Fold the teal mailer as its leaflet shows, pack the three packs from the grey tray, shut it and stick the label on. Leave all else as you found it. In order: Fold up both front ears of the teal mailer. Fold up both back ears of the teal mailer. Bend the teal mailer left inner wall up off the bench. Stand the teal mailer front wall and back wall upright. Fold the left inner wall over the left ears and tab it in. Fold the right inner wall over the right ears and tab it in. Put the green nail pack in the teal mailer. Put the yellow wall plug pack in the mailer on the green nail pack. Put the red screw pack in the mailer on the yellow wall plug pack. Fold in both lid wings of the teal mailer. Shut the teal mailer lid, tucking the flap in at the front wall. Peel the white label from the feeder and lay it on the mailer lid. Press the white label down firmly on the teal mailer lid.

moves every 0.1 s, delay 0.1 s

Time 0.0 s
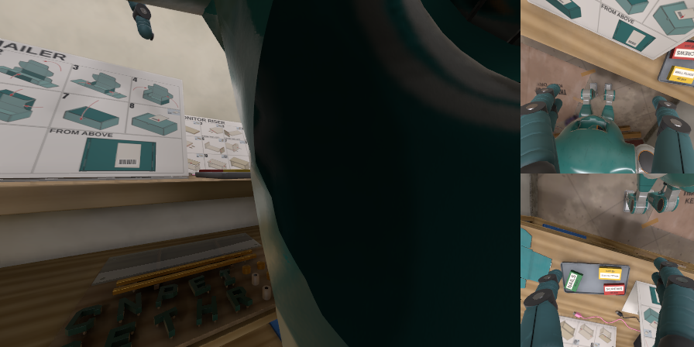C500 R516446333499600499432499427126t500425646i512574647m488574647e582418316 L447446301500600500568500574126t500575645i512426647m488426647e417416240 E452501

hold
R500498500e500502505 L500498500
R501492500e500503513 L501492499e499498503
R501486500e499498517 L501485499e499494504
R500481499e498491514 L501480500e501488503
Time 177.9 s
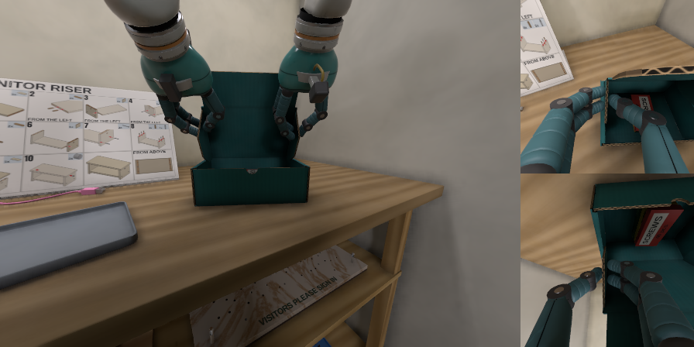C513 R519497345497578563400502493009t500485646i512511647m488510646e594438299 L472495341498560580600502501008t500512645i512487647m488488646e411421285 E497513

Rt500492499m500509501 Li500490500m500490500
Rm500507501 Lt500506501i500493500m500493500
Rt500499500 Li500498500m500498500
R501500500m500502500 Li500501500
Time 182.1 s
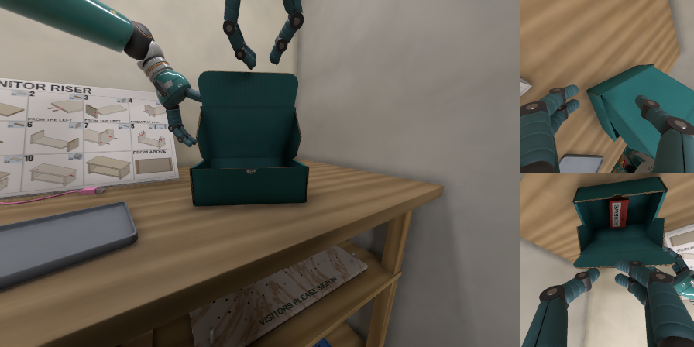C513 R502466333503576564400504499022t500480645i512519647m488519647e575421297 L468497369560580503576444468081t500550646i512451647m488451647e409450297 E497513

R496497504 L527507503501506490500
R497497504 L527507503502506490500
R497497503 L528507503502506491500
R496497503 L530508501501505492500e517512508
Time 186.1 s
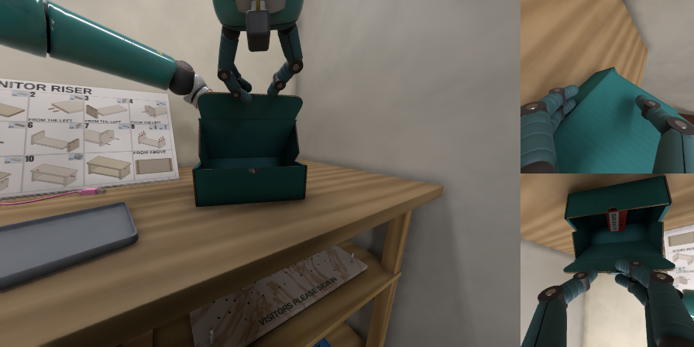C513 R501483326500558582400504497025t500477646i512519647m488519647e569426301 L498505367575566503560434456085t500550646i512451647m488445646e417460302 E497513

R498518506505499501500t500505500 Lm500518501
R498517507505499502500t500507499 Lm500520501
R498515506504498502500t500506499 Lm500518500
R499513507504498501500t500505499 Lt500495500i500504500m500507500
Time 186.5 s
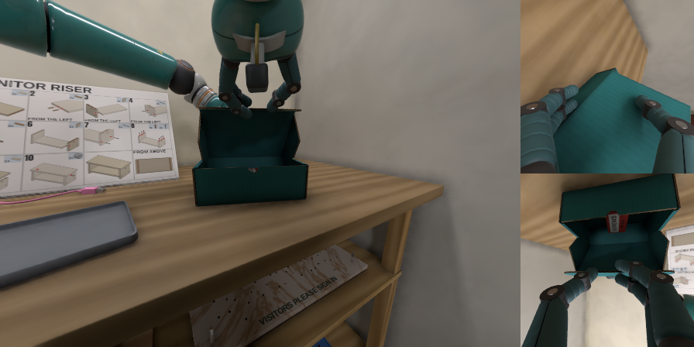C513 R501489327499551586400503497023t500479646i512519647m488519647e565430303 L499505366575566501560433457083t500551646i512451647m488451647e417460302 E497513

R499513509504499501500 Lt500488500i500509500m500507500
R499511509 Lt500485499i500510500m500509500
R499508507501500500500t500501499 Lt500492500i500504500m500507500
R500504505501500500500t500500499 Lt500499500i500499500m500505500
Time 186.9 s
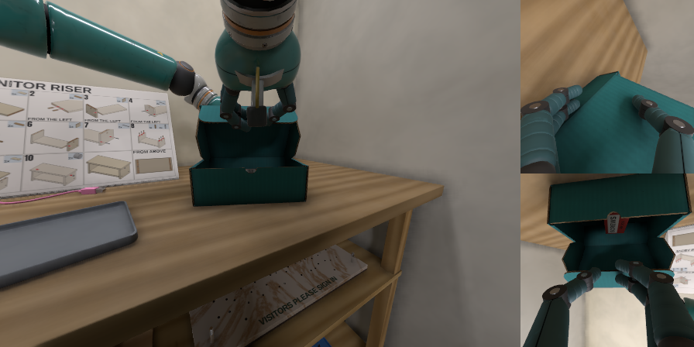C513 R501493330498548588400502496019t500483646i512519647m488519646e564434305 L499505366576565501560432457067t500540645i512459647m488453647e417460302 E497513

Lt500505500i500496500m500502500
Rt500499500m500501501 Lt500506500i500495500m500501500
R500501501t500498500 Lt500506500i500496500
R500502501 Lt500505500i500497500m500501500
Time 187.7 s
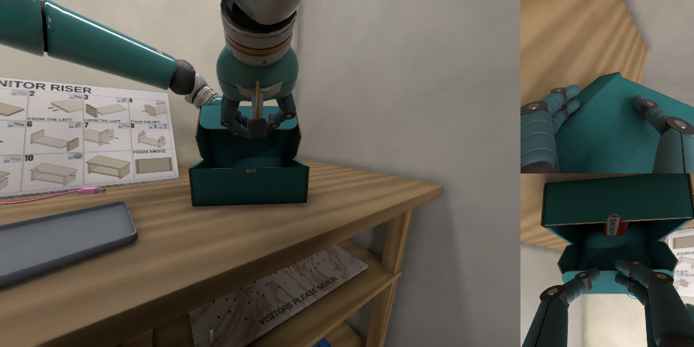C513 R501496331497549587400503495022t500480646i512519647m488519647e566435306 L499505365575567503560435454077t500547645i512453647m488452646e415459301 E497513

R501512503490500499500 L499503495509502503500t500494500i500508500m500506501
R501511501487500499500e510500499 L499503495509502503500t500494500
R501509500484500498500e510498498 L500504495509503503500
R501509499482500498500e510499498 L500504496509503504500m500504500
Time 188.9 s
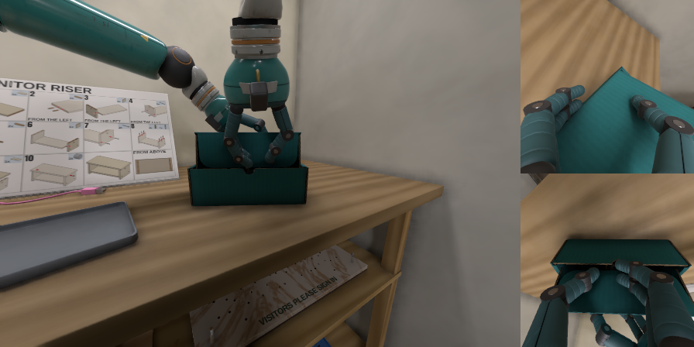C513 R501509329502594533401505491023t500480646i512519647m488520647e573439306 L500508361567571523561465429069t500544645i512460647m488456647e408452297 E497513

R500502501494500500500m500497499
hold
Rm500497499
Rm500497499
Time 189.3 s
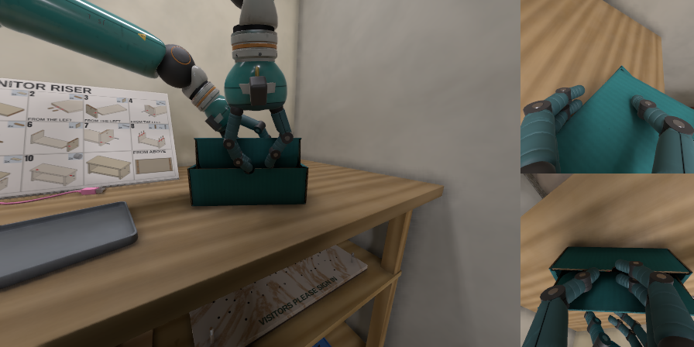C513 R501510329502596528401505491022t500480646i512519647m488520647e573440306 L500508361567570524561467428069t500544645i512460647m488456647e408452297 E497513

hold
R501498498
R502497495m500497499 L500504499500501502500
R506494493 L500505498502503503500
R511491492m500497500 L501506496505504504500
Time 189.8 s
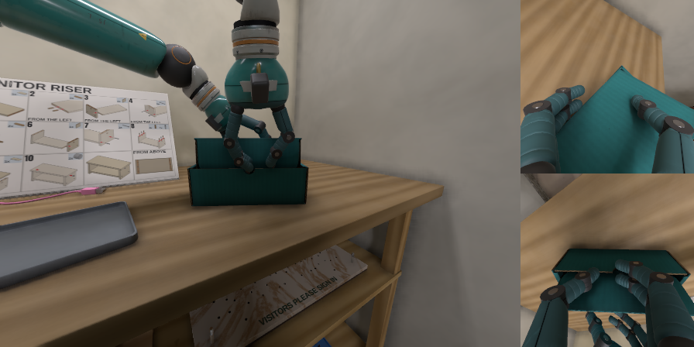C513 R503508326502596528401505491021t500480646i512519647m488518646e575440306 L500509360566571524560470426069t500544645i512460647m488456647e408452297 E497513

R517487493m500498500 L502507495509505506500
R523485494m500501501 L503508495512506508500e504485499
R527485495m500502500e525489488 L503509496512504509500e508480499
R526486495m500502500 L502507497511502509500t500506500i500491500m500495500e510479499
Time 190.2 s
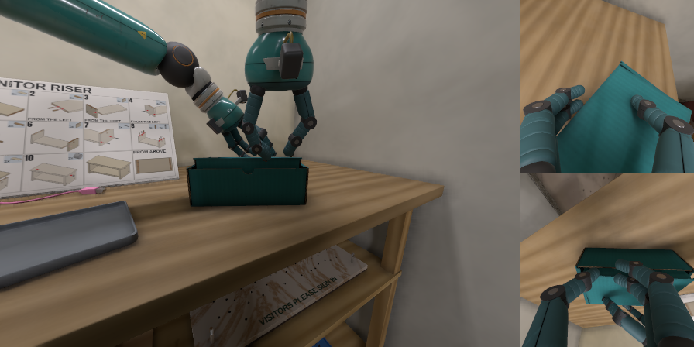C513 R513502323502596528401505491022t500480646i512519647m488518646e584436302 L501511359560573532557489419067t500543645i512460647m488457647e409446297 E497513

R522487496 L501505498509501506500e507485499
R516491498 L500504499505500503500t500503500i500496500m500498500e505492500
R508495499500500499500 Lt500503500i500497499m500497499
R502499500 Lt500503501m500498500
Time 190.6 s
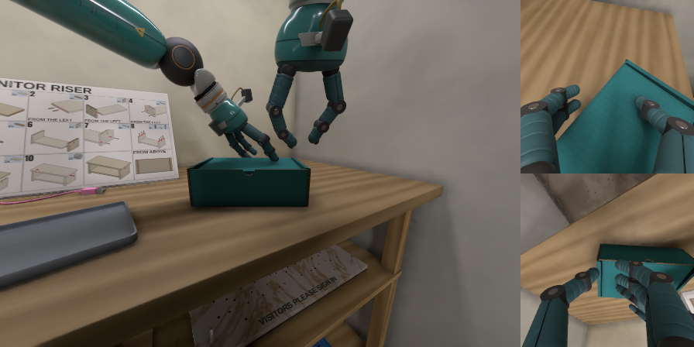C513 R519498322502596528401505491022t500480646i512519647m488519646e591433298 L501511358558573537557495418078t500549645i512453647m488453647e411442296 E497513

hold
Lt500502500
Li500499500
R500500501500500501500t500498500i500502500m500502500 L499504501t500495500i500505500m500504500
R501499505500501504500 L499494502t500487500i500513500m500512500
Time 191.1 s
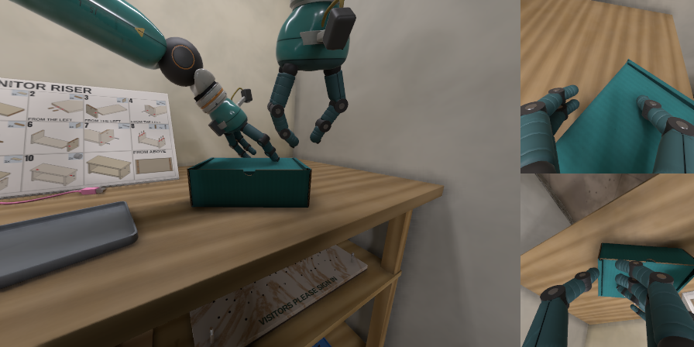C513 R519498322502596528401505491022t500480646i512519647m488519646e591434298 L501511358558573536558495418083t500551645i512451646m488451647e411442296 E497513

R502499509499503508500 L497484502500499503500
R503499512499504513500 L493478493497494503500t500491500i500512500m500512500
R505498515499504516500 L487481480493489503500t500492500i500512500m500512500
R505497516499504516500 L483483473492487503500t500489500i500512500m500512500
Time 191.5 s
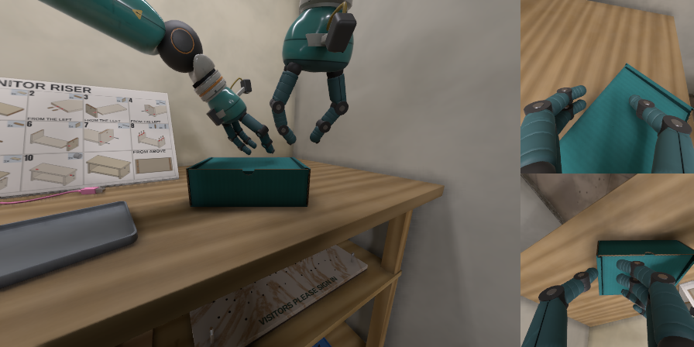C513 R519498327489596527401490496026t500478646i512521647m488521646e600437295 L498504356553576537563494422057t500539645i512466646m488465647e410435292 E497513

R504498517499505517500 L481485471491486503500t500488500i500512500m500512500e492471481
R503498517499505517500 L482487471490485503500t500488500i500506500m500511500
R504498517499504517500 L482486470490485503500t500495500i500505500m500506500
R504499516499504517500 L482487470490486503500t500495500i500504500m500504500
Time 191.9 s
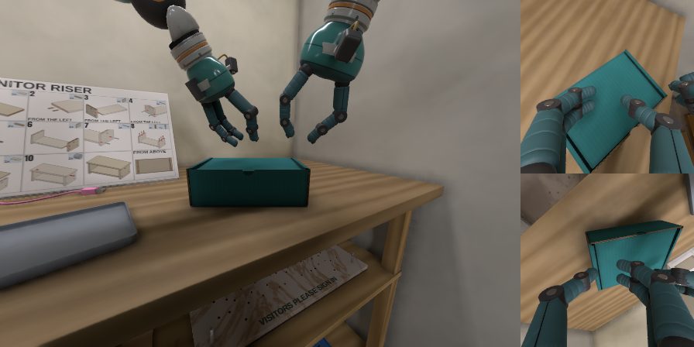C513 R521496334467590527406465503026t500478646i512521647m488521646e610443290 L490498343542583537578488439030t500525646i512477646m488479647e406423284 E497513

R504499516499505517500 L482486470490486503500t500496499m500504499
R504498517499505516500 L483486470490486503500t500486495i500510497m500511496e490491485
R504498517499504516500 L483487471490486503500t500496499i500503499m500503499e488495487
R503499516499504517500 L482487471490486503500t500502502i500498501m500497501e487499488
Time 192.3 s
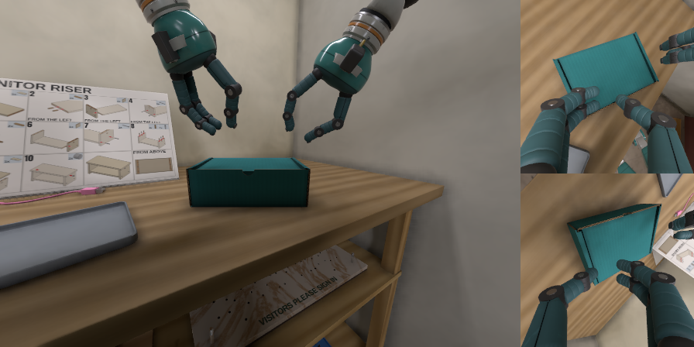C513 R522495343445578529421440511026t500478646i512521647m488521646e617448285 L481491328529591531591484463012t500515643i512485645m488487645e400419277 E497513

R503499516499505517500 L483486471490486503500t500505503i500496502e486503490
R504499516499505517500 L483486471490486503500e487504491
R503498516500504517500 L483487472490486503500t500501500e489502491
R503499516499504517500 L484489474491487503500e490503492
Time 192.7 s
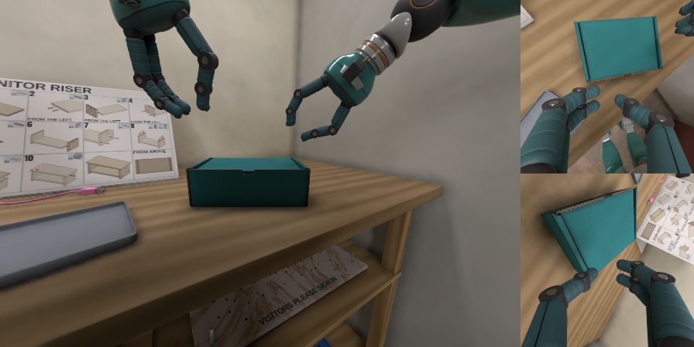C513 R523494350429562533440422517026t500478646i512521647m488521646e622454282 L473485315519596523598484486021t500520646i512481647m488482646e394420272 E497513

R503499516499505517500 L486490478492489503500e491505495
R503499516499505517500 L492494487495494502500e495505499
R502499516499504517500 Le498504502
R502499516499504517500 L500500500
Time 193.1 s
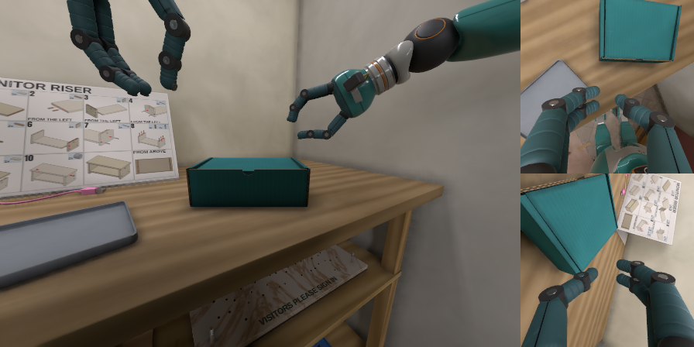C513 R524493358418543538463410522026t500478646i512521647m488521646e624463281 L469482308514597518599486497021t500520645i512481647m488481646e392422271 E497513

R502498516499505517500
R502499516499505517500
R502499516499505516500
R502499513500504514500
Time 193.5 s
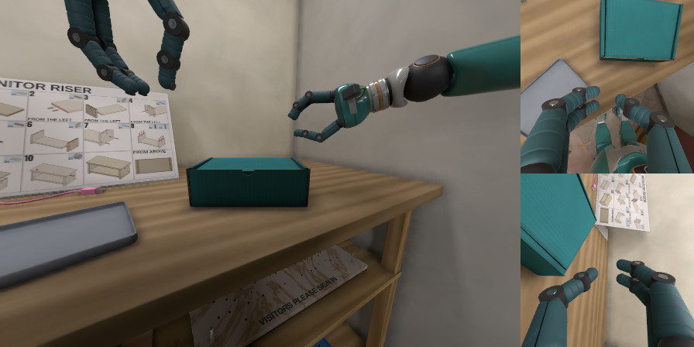C513 R525492364413524543486404525026t500478646i512521647m488521646e623477281 L468482308514598517599487497021t500520645i512481647m488481646e392422271 E497513

R502499510500503511500e495532499
Re496520499
R500500501
hold
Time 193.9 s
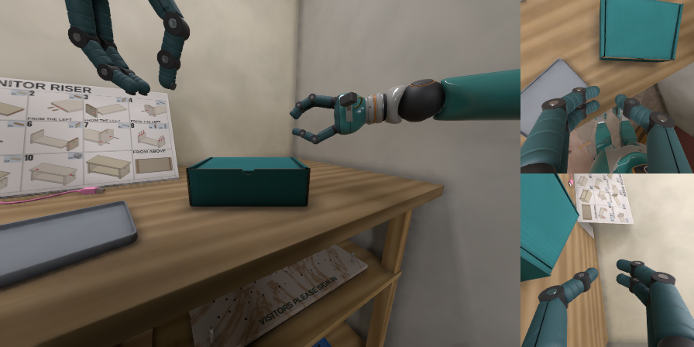C513 R526491368412513546499403526026t500478646i512521647m488521646e622485280 L469482309514597517599487497021t500520645i512481647m488481646e392422271 E497513

hold
B500500501
B500502506
B499506516
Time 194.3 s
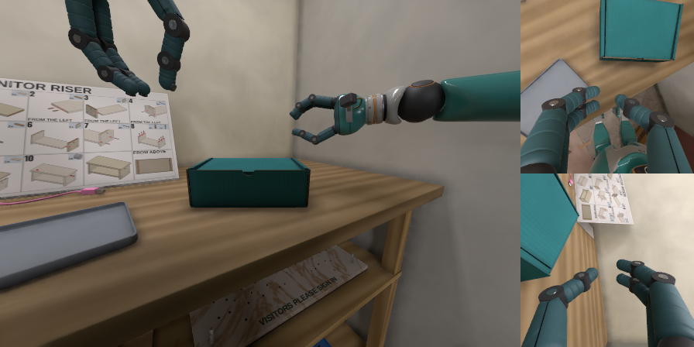C513 R526491368412513546499403526026t500478646i512521647m488521646e621485281 L468482308514598517599487497021t500520645i512481647m488481646e391422271 E497513

B498511528
B498516539
B497520548
B496523557
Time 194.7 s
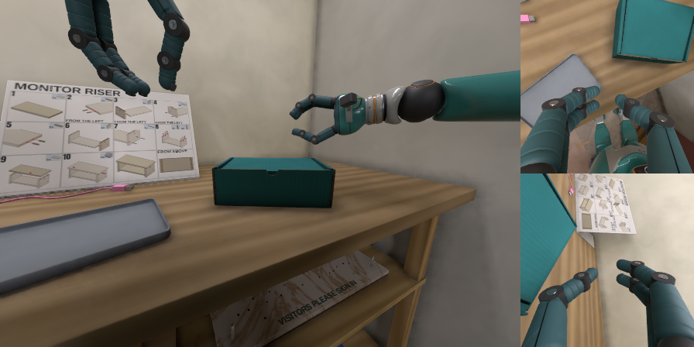C513 R526491368412513546499403526026t500478646i512521647m488521646e619485283 L468482308514598517599487497022t500520645i512481647m488481646e389422268 E497513

B495525563
B495527569
L500500499 B494529574
B494530576
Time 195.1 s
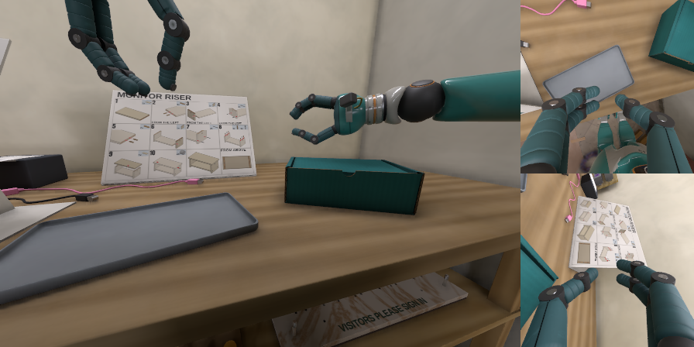C513 R526491368412513546499403526026t500478646i512521647m488521646e618485284 L468482308514598517599487497022t500520645i512481647m488481646e388422267 E497513

B494531576
B494530575
B494529573
B495527568
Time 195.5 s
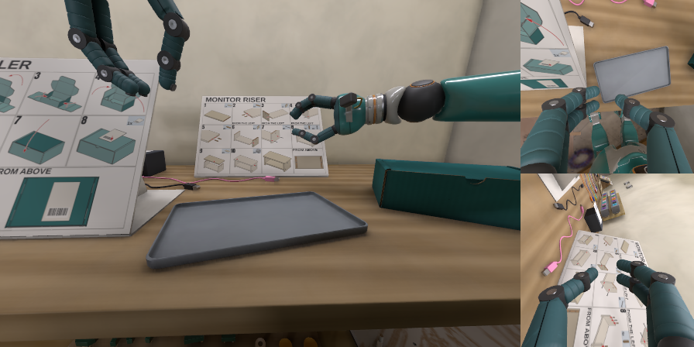C513 R526491368412513546499403526026t500478646i512521647m488521646e618485283 L469482308514597517599486497022t500520645i512481647m488481646e388422267 E497513

B496524560
B496521554
B497517544
B498513534
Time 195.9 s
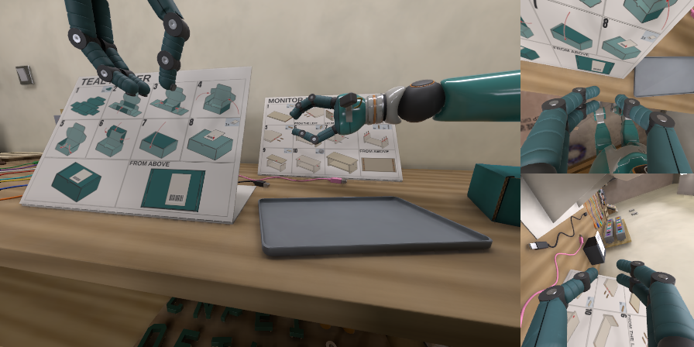C513 R526491368412514546499403526026t500478646i512521647m488521646e620485282 L469483308514597517599486497022t500520645i512481647m488481646e390422269 E497513

B499509523
B499505512
hold
hold
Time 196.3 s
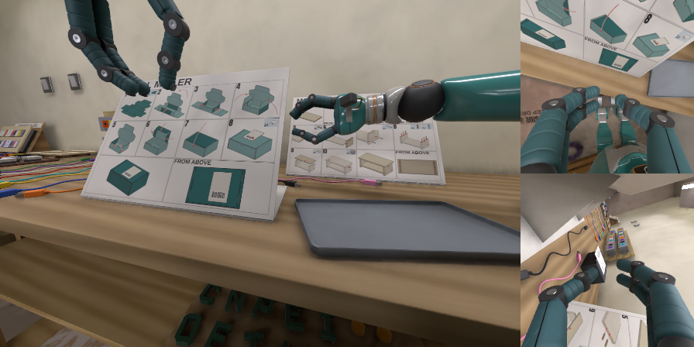C513 R526491368412514546499403526026t500478646i512521647m488521646e622485280 L469482308514597517599486497022t500520645i512481647m488481646e392422271 E497513

hold
hold
hold
hold
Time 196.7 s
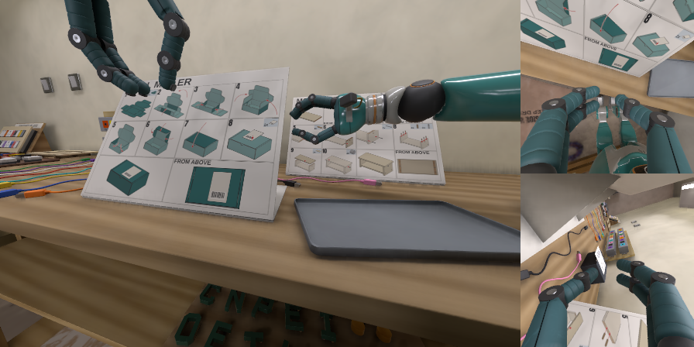C513 R526491368412513546499403526026t500478646i512521647m488521646e622485280 L469482308514598517599487497022t500520645i512481647m488481646e392422271 E497513

hold
R492504507500501500500
R482508514499502500500
R473513521499503500500
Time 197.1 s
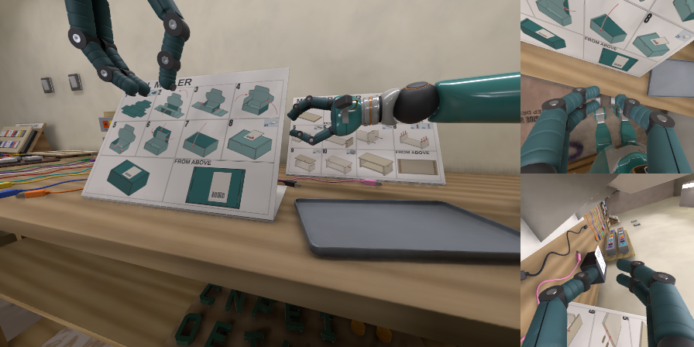C513 R522493371413514547499404526026t500478646i512521647m488521646e619486284 L469482308514598517599487497022t500520645i512481647m488481646e392422271 E497513

R468515525499503500500
R467516525499503500500
R469515523499504500500
R472514520499505500500
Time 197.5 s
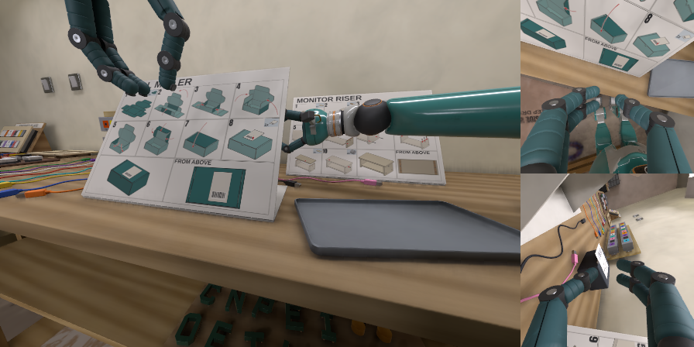C513 R508500381415514551501404528026t500478646i512521647m488521646e605490294 L469482308514598517599487497022t500520645i512481647m488481646e392422271 E497513

R475512517499505500500
R478512514499505500500
R479512512499505500500
R480511512499504500500
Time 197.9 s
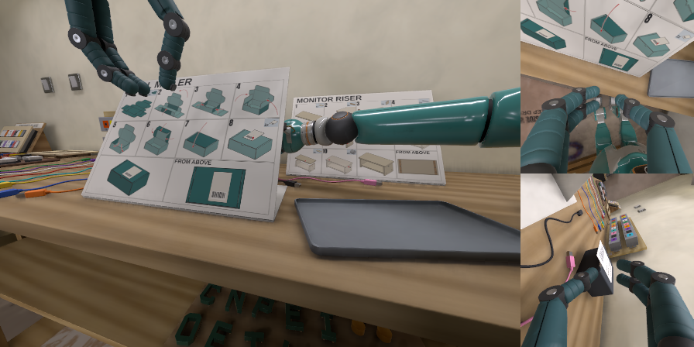C513 R497506389419515557503404529026t500478646i512521647m488521646e595490300 L469482308514598517599487497022t500520645i512481647m488481646e392422271 E497513

R480510512499504500500
R483509509498504500500
R488506507499503500500
R494503504
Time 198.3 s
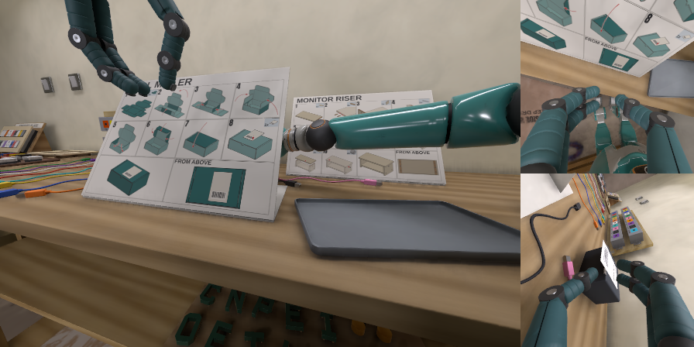C513 R491509393422515561505405530026t500478646i512521647m488521646e587490303 L469482308514598517599487497022t500520645i512481647m488481646e392422271 E497513

R499502501500501500500
hold
R500500500
R499500501
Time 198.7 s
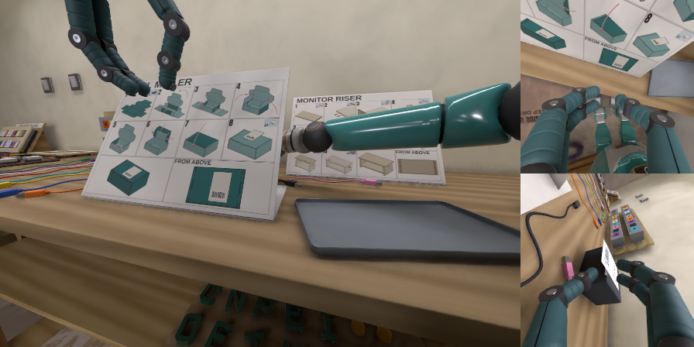C513 R490509393423515561505405530026t500478646i512521647m488521646e587489303 L469482308514598517599487497022t500520645i512481647m488481646e392422271 E497513

R494502502500502500500
R489503504500504500500
R485503506500504500500
R483503507500505500500
